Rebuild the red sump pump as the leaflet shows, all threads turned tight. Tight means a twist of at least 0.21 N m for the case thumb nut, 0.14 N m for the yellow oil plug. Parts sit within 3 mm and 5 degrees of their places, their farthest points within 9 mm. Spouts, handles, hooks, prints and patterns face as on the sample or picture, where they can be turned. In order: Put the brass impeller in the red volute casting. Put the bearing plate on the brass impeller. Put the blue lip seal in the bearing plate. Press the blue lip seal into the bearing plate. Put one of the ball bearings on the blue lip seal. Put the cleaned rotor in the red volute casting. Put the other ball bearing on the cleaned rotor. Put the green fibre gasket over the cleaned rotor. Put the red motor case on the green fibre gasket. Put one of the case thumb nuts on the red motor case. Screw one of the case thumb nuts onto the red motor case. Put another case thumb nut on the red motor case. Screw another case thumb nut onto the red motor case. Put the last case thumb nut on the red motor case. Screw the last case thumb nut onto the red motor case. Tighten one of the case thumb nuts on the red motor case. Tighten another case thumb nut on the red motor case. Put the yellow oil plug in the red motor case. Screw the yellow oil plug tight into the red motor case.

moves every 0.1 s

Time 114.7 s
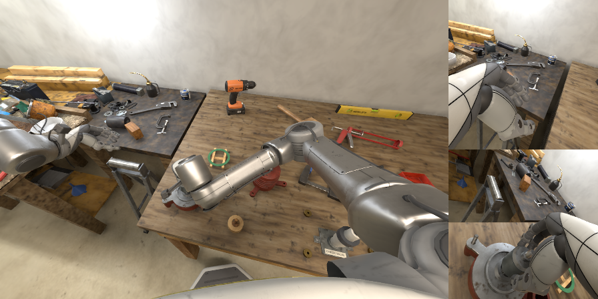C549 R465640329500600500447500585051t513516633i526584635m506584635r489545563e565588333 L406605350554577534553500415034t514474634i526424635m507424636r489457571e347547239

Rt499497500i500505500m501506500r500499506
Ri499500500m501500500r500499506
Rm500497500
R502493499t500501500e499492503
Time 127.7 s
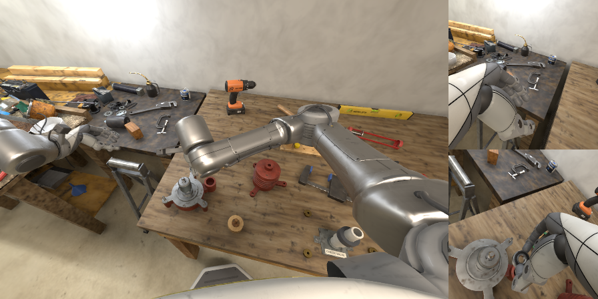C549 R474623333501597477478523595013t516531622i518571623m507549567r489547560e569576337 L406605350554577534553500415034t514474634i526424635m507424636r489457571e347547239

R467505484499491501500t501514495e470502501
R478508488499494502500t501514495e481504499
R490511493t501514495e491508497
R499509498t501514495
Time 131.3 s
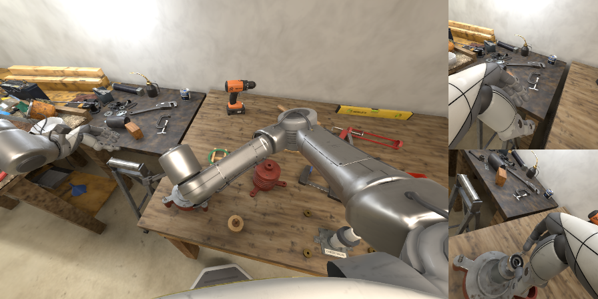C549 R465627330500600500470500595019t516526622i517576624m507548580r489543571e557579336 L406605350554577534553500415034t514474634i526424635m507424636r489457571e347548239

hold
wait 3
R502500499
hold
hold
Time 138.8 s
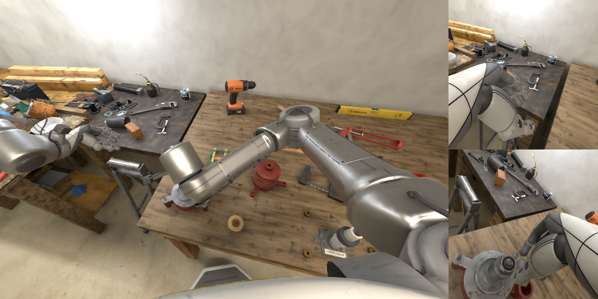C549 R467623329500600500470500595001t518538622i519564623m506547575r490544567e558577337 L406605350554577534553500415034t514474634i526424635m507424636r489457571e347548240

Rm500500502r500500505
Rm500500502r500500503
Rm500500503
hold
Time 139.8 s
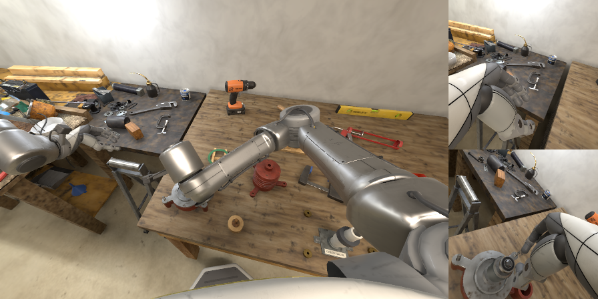C549 R467623329500600500470500595009t517534624i518570625m506547582r489543572e558577337 L406605350554577534553500415034t514474634i526424635m507424636r489457571e347548239

Rt490443503i501562493m497565540r497544548
Rt491438485i506555485m499588521r498585538
Rt495456481i507534484m502571501r501586513
Rm503537490r502556492
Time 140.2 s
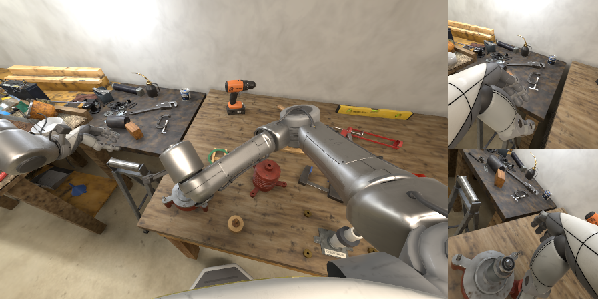C549 R467623329500600500470500595104t506470624i524640614m505635616r487627617e558577337 L406605350554577534553500415034t514474634i526424635m507424636r489457571e347548239

Rm502512494r502521491
Rt500495494r501510494
hold
R503499503500502502500t501508508i500497504m500497504r500498503
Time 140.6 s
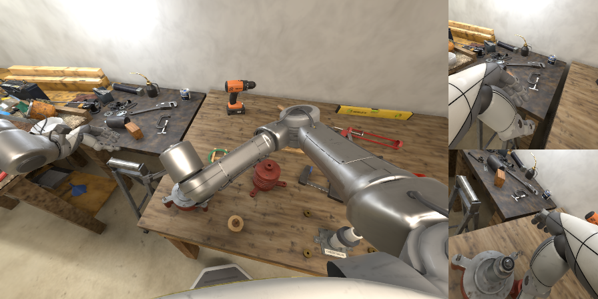C549 R467623329500600500470500595104t506461615i525642612m507642613r489642610e558577337 L406605350554577534553500415034t514474634i526424635m507424636r489457571e347548239

R508499512500507504500t501510509i500493507m500493507r500492508
R514500521499511507500i500490509m500490509r500488511
R517500526499513509500t501507504i500489510m500489510r500489510
R518499529500515510500i500489509m500489509
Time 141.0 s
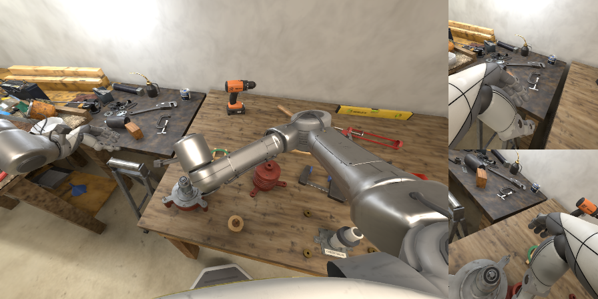C549 R472623339489599500487499599104t507472625i525631623m507631624r489629621e566580336 L406605350554577534553500415034t514474634i526424635m507424636r489457571e347548239

R518500529501515511500i500495504m500495504r500495504e525507495
R518500528501515510500i500495503m500495503r500496502
R518500528502515510500i500497503m500497502
R517500529503515510500t500501500
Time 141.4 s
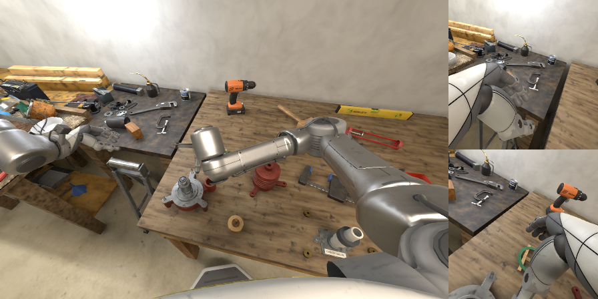C549 R478623351475597505508497600104t507475626i525625627m506625628r489625624e577584333 L406605350554577534553500415034t514474634i526424635m507424636r489457571e347548239

R518500528503515510500t500501500
R517502527503515510500t500502500i500499500
R516506525504515510500t500501500i500499500e510511492
R515510523505516509500t499504502i500496501m500498501
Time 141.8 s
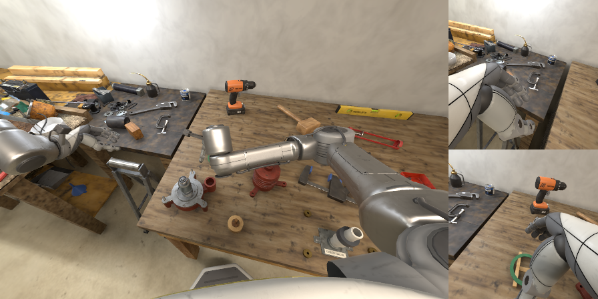C549 R485625365463591518534495594104t507477627i525623629m506624629r489624624e583589329 L406605350554577534553500415034t514474634i526424635m507424636r489457571e347548239

R513514521506515508500t500500499i500500499m500500499
R512519518507515508500t500501500i500499500m500499500
R511524516508515508500t499507502i500497501m500498500
R511527515508515508500t499516505i500491503m500495501e495523487
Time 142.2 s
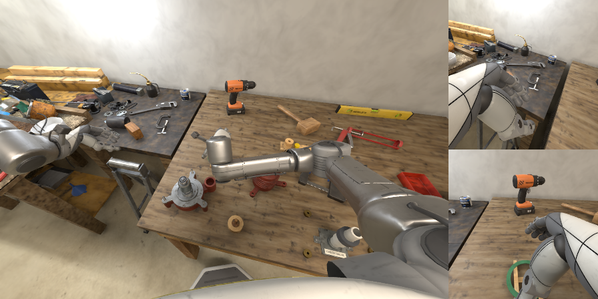C549 R490633373459585534552492585104t508479627i525621629m506622629r489624624e584599323 L406605350554577534553500415034t514474634i526424635m507424636r489457571e347548239

R510528515508515508500t499519506i500490504m500494502e492522488
R509528514507515507500t499495497i500505498m500503499e490523486
R509526514507515507500m500505499e486529481
R508522512507513506500e486532477
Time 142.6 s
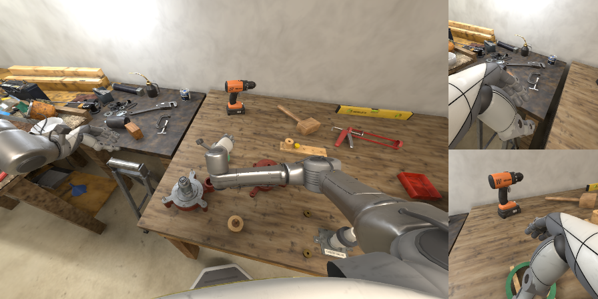C549 R494646382460574554573490568104t508482628i525622629m506623629r489624624e580609317 L406605350554577534553500415034t514474634i526424635m507424636r489457571e347547239

R506518507505509505500e487529477
R504510504503506503500t500498500e490519484
hold
hold
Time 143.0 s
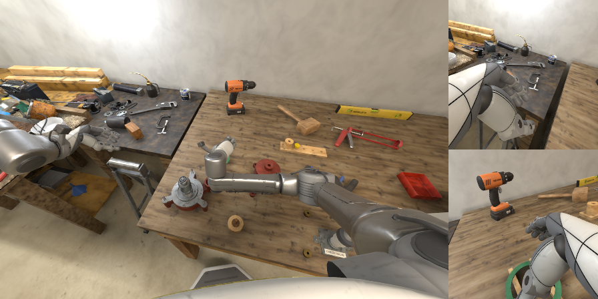C549 R495650384462571559578490562104t507479627i525623628m506623629r489624624e577618310 L406605350554577534553500415034t514474634i526424635m507424636r489457571e347548239

hold
hold
R501509499
R501520498
R501526498e494514485
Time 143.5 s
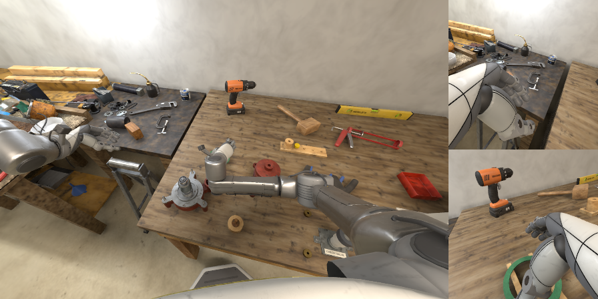C549 R495654384462571559578490562104t507479627i525623628m506623629r489624624e576619309 L406605350554577534553500415034t514474634i526424635m507424636r489457571e347548239

R501527499e493516483
R502523499
R501515499
R501507499
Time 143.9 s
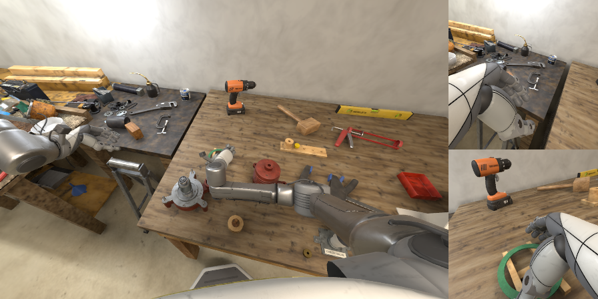C549 R495665384462571559578490562104t507479627i525623628m506623629r489624624e574624303 L406605350554577534553500415034t514474634i526424635m507424636r489457571e347548239

hold
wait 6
Rt501505503r499498502
Rt501509504
Rt501509504
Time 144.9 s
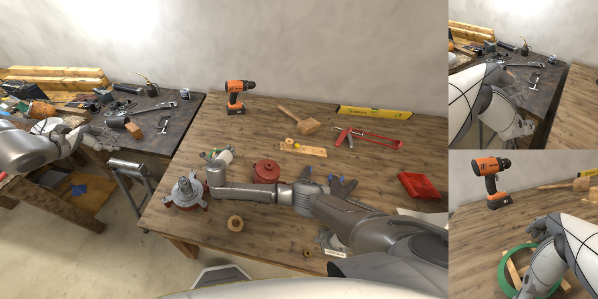C549 R495665384462571559578490562104t508482629i525623628m506623629r488623626e573624303 L406605350554577534553500415034t514474634i526424635m507424636r489457571e347548239

Rt501507503r500498502
hold
Rr500498502
Rr500498502
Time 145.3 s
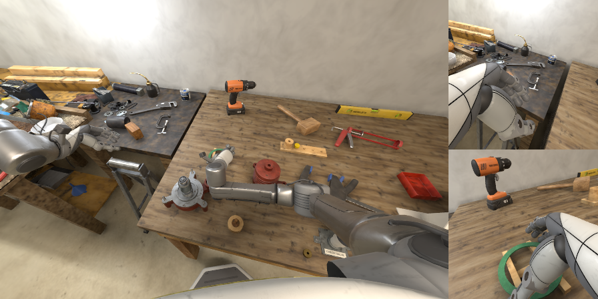C549 R495665384462571559578490562104t509489632i525623628m506623629r488621628e573624303 L406605350554577534553500415034t514474634i526424635m507424636r489457571e347548239

Rr500497502
Rr500496502
Rr500495502
hold
Rt500501501r500495501
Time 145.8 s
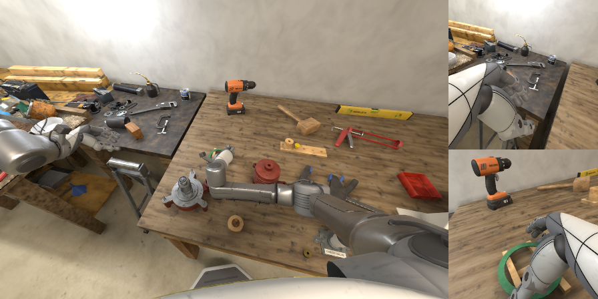C549 R495665384462571559578490562104t509489632i525623628m506623629r488617630e573624303 L406605350554577534553500415034t514474634i526424635m507424636r489457571e347548239

R501498499r500494502
R501495499
R501492500
R501488500r501497500
